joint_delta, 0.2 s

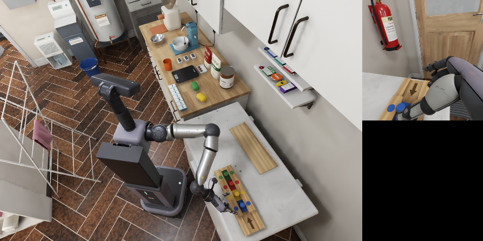R joints 126 77 -108 116 -24 79 141, -211 -574 185, 33 -75 -58, -91 -41 2, 61, tips 13 -10 103, 13 89 104, 5 36 62, -9 34 55. Torso joints 817. Base. Camera -449 -487 1267, 54 20 -82, 18 -98 -12

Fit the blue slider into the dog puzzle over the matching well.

done
